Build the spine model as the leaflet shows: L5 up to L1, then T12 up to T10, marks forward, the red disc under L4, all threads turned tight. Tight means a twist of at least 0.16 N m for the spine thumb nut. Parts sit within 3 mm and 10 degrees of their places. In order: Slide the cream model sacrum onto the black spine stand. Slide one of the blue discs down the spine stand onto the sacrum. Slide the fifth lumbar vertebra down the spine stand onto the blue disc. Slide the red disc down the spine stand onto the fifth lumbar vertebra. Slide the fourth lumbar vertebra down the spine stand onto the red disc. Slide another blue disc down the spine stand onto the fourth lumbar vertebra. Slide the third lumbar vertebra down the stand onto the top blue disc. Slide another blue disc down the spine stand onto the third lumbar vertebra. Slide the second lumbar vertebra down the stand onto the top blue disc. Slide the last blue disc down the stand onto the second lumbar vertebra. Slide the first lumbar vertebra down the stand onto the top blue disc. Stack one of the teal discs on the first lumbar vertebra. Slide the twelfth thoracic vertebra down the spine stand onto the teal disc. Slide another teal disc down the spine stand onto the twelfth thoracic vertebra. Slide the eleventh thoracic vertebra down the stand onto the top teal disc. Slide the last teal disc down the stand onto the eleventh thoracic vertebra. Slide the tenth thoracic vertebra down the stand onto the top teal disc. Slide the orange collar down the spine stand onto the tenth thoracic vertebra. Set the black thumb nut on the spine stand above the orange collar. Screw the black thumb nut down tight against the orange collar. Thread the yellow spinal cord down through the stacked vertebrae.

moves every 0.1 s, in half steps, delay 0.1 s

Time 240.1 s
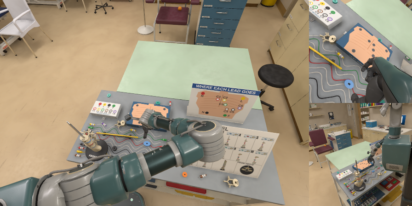C554 R475710346487592462503538592042t515507618i516586619m506543574r490540566l479540559e529609293

R485512500497430507500
R485514500498428506500
R485514505495430507500
R487514510492434510500
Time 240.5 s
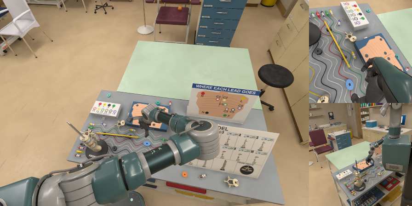C554 R473712346502589455458541581042t515507618i516586619m506543574r490540566l479539560e528614296

R491514518490438513500
R494516519491444518500
R502524512492450525500e475538529
R510534502494458532500e477538521
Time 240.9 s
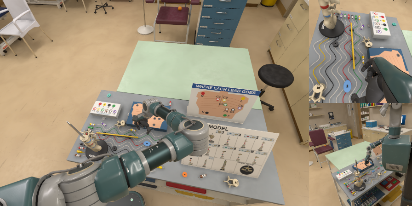C554 R472715350514587453425540552042t515507618i516586619m506543574r490540566l478539560e523624302

R516540491494464536500
R519544480495470539500
R521542470498478538500
R519540464501484535500
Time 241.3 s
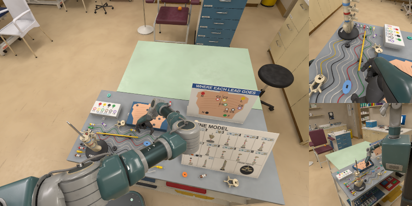C554 R474723349505587451406521528042t515507618i516586619m506543574r490540566l478539560e518632305

R515532467502488527500
R510522476501492518500
R503510486501496509500
hold
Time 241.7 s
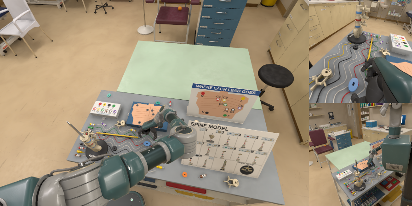C554 R477729344491587451402501519042t515507618i516586619m506543574r490540566l478539560e517639303

hold
R499498497
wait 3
R501498498
hold
hold
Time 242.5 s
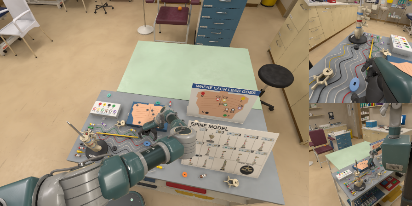C554 R478730343491587451402500519042t515507618i516586619m506543574r490540566l478539560e517639303

hold
R496506494
R493514491
R488528487
R489536485
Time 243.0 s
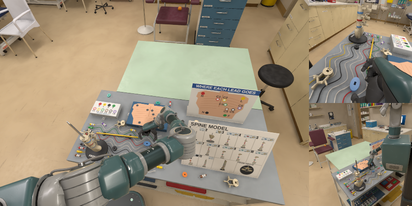C554 R477731343490587451402500519042t515507618i516586619m506543574r490540566l478539560e516640303

R491538485
R494534489
R497526492
R498516495
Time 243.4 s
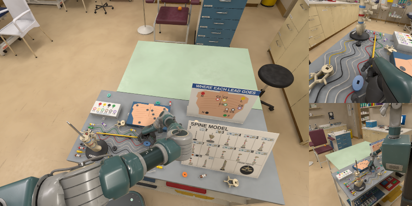C554 R476739340490587451402500519042t515507618i516586619m506543574r490540566l478539560e514645303

R499508497
hold
Ri499500500
Rt497500500
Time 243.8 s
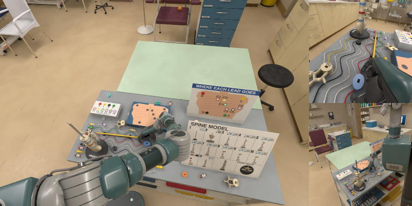C554 R475740340491587451402500519042t517507618i516586619m506543574r490540566l478539560e512646303

Rt498502497i499497496
R499508493t498505493i499495493
R497512492t498505492i500495492
R495512491t499505493i501496493
R496510490t500505495i501496495
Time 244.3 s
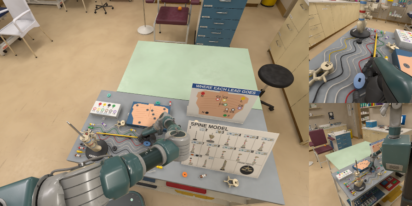C554 R475742340491587451402500519035t516512610i515580611m506543574r490540566l478539560e512647303

R497510490t500505497i501495498
R497510492t500505498i501496499
Rt500505500i501495500
Rt499502500i500498500
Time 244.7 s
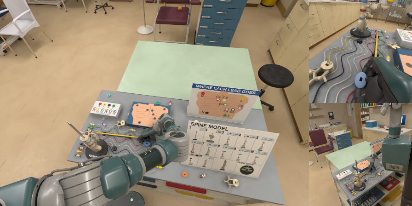C554 R475743339491587451402500519027t518518606i517576607m506543574r490540566l478539560e512648303

Rt498505499i500495499m500500497r500500497l501501498
Rt498508499i500492498
Rm500500497r500500497l501500497
Rt499508499m500500497r500500497l500500498
Rm500500497r500500497l500500498
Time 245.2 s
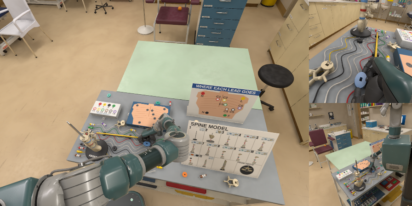C554 R475743339491587451402500519026t518518606i516575607m506543570r490540562l479539556e512648303

Ri501492499m500500497r500500497l500500498
R498498495
R498488495m500500497r500501497l501501498e508486501
R497470497
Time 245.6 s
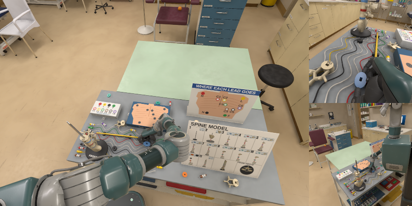C554 R475743339491587451402500519025t517519607i516575607m506543567r490540559l479540554e512648303

R495452502m500500497l500501498
R485436511
R473426524500502500500m500501498r499501499l500501498
R458418539
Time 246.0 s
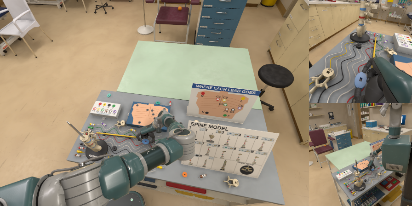C554 R472731341491587451402500519026t517519607i516575608m506544563r490541557l479541552e517640303

R448418550
R433416559m500501500r500501499
R424416564499502502500
R418414564
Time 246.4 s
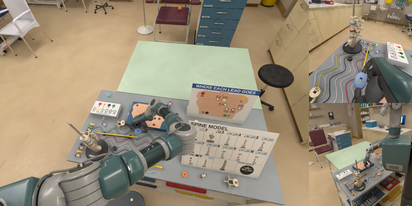C554 R462717351490587451402500520026t517519607i516575608m506545563r490542556l479542551e516637306

R417412557e469492544
R414410547500502500500
R412408538
R411408522500502500500
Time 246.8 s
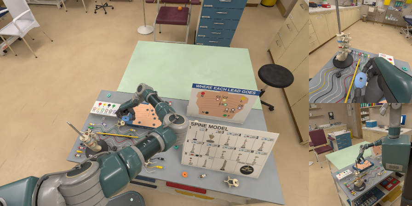C554 R445699363489587451402500521026t517519607i516575608m506545563r490542556l479542551e510635314

R410406509500502500500
R410406494
R410406483500502500500
R412408467e487478523
